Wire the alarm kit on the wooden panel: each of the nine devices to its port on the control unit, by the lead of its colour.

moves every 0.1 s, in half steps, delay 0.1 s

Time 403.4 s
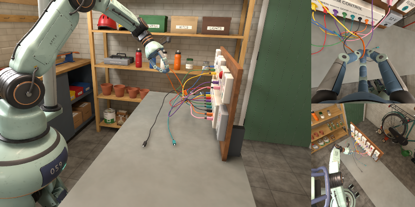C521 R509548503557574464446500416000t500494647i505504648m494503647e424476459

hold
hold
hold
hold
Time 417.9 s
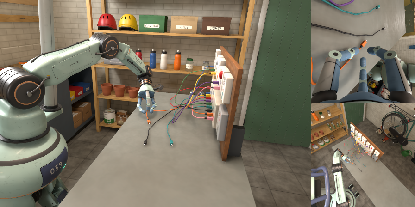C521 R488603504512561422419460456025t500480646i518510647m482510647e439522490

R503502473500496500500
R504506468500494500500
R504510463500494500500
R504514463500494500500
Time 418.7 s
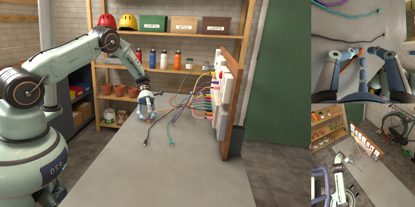C521 R490608493518561423423460450025t500480646i518510647m482510647e441516485

R500508500
hold
hold
Rt500499501
Rt500498501
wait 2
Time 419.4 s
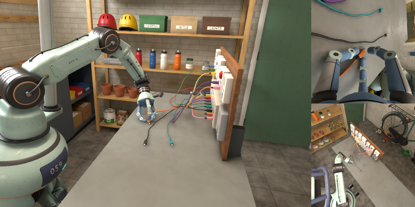C521 R490609492519561423423461450024t500480646i518510647m482510647e441516485

Rt500504500i496497500m504498500
R498504501502500499500
R498506501502500496500t500505500i496497500m504497500
Rt500504501i495498500m504497500
R500504500500500497500t500504501i495498500m504497500
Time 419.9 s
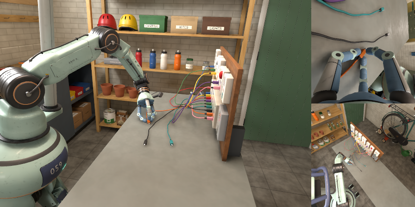C521 R489610493520562424422463449014t500486646i514508647m487508647e441516485

R500504500500500497500t500499500i495498500m500499500
R499504498i495497500
Ri495497500
Ri495497500
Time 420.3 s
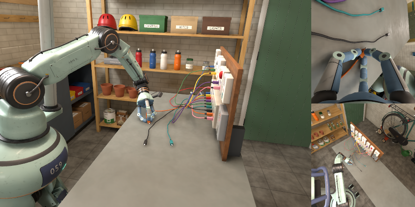C521 R489610493521561424422464449009t500486646i508505647m488509647e441515485

Rt500499500i498499499m501498499
Rt500503499i496497496m505495497
Rt500506497i492495494m509493495
Rt500508497i491494494m511492494
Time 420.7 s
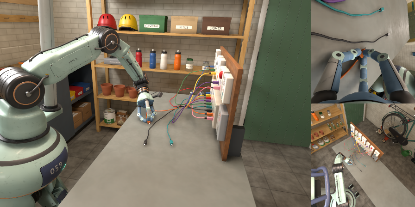C521 R489610493521561424422464449006t500487646i505503645m489508646e441515485

Ri492496495
Rm509493495
hold
hold
R500498500
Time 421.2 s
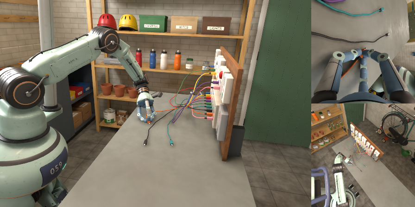C521 R489610493521561424422464449005t500487646i505503645m489508646e441515485

R500494500
R500488500t500506497i496497498m508493495
R500484500t500505498i499499500m506494496
R500480500i500499500
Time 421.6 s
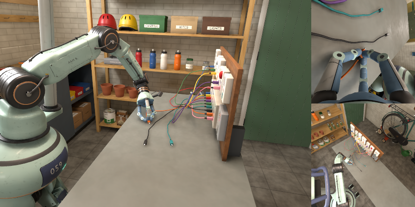C521 R489608493521561424422464449004t500487646i504502644m489508646e440514485

R500480500t500505497
R500486500
hold
hold
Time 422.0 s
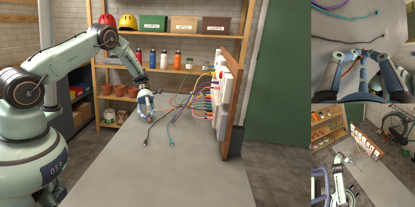C521 R489605493521562424422464449005t500487646i504502645m489508646e440512484

hold
R508490504500496500500
R517478507500494500500
R526468509500490500500t500506497m506493496
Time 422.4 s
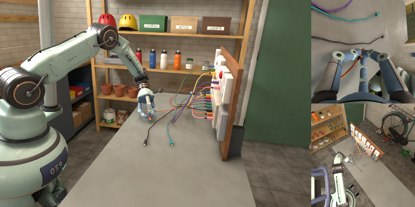C521 R491603493523562424423464447005t500487646i504502645m489508646e440511484

R534460510500486500500
R542450515500480500500
R550438516498476501500
R557430519498470501500
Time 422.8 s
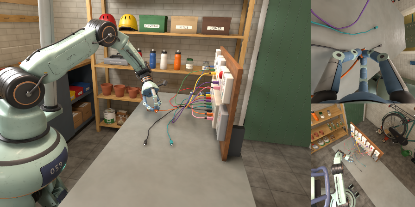C521 R501592496533561428431463437005t500487646i504502645m489508646e439507481

R561424521500464500500
R567416522500460500500
R567416522498458501500t500507497i498499500m507491495
R567418522498456501500i499500500
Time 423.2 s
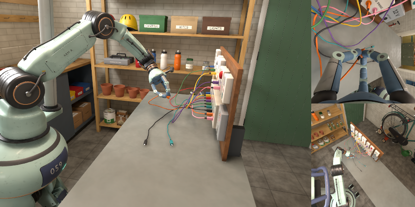C521 R515574501551561440453462420005t500487646i504502645m489508646e437498476

R567418522500456500500t500508496i498499499m508491494
R569416522500458500500t499509496m509491494
R571418521500458500500t499509495m510490493
R573428517500460500500i498498499
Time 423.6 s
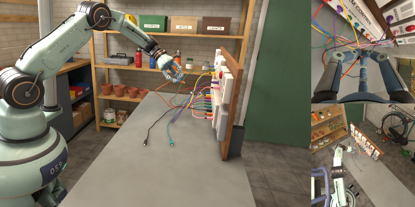C521 R531556507567561459480461410004t500487646i504502645m489507646e436491469

R580436513500464500500t499509495
R581466507500470500500t499509496
R580494500500474500500
R566516493500480500500
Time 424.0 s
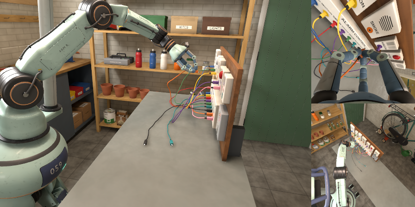C521 R548547509575561476502461408004t500487646i504502645m489507646e440492465

R551526489500486500500
R536526492t499508496i499499499m508491494
R525520494t500506497i499500500m507492495
R513512498
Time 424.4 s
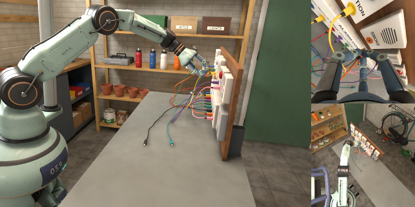C521 R557552507576561480508460409004t500487646i504502645m489507646e445496464

hold
hold
hold
hold
R508502497499498496500
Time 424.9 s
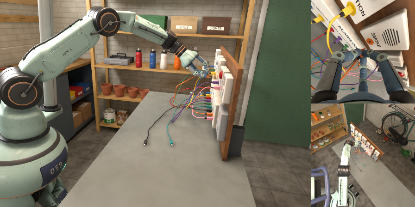C521 R558552507576561480508461408005t500487646i504502645m489507646e445497464

R515504494500498493500
R520504493498498490500
R523502494496498488500
R520502493498498490500
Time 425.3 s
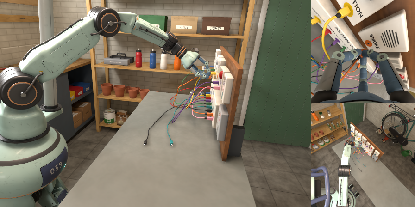C521 R561553506580556481507459409005t500487646i504502645m489507646e447498464

R517502496
R513502498
R510500498
R508500497
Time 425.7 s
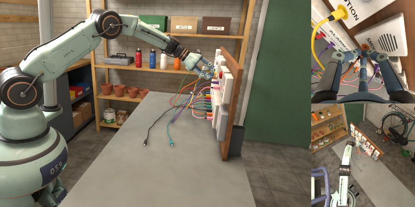C521 R565553505582553481506458409005t500487646i504502645m489507646e448499464

R508500497
Rt499508496i499499499m508491494
Rt499509496i498498499m509491494
R505502497499500498500t499510495i498498498m510491493
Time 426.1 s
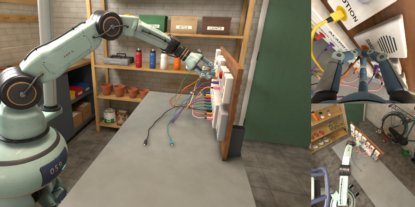C521 R565553505582553481506458409004t500487646i504502645m489507646e448500464

Rt499509496
Rt499509496i498498499
R506502498t499511494i496497498m511490492
R509502496t499512493i495496497m513489491
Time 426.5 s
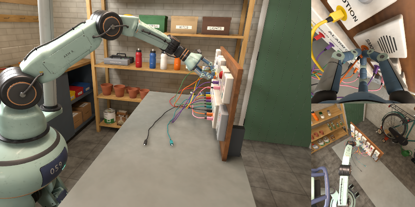C521 R565553505583553481506458410004t500487646i504502645m489507646e448500464

R511506495t499513493i494496497
R514508495t499512494i495496497m513488491
R515508494t499512494
R515508494
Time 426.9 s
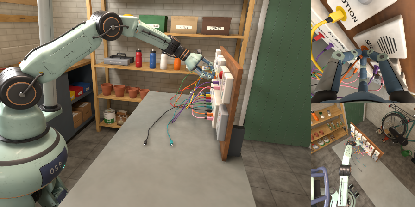C521 R566553505583553481506458410004t500487645i504502645m489507645e449501464

hold
hold
R507510495498502494500t500506497i498498499m507494496
R499510496495500486500t500501500i500500501m501500500
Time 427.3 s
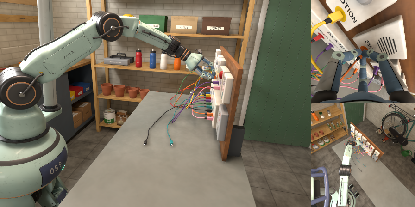C521 R566553505583552481505458410004t500487645i504502644m489506645e449501465

R494510499495500479500t500498500i502501500m498501500
R490510500493500473500t500496500i503502500m497502500
R485510503492498471500
R479510505492498471500i502502500
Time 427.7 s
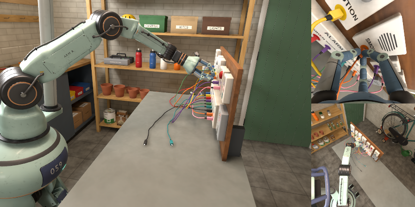C521 R565554505591537479498454411010t500483646i506503645m487508646e447500466

R479510505492498471500t500501500m500499500
R483510504493498473500t500502500m500499500
R491506504497500482500i501501500
Rt500501500i506504500m499500500
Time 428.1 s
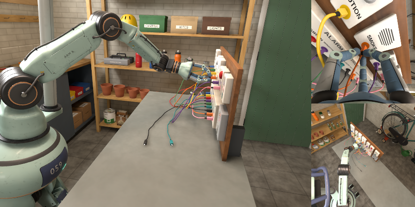C521 R561556506596517479490451414011t500484646i507504645m486508646e447501468

R500500500t500499500i507504501m499501500
Rt500498501m499501501
Ri504502502
Rt500498501
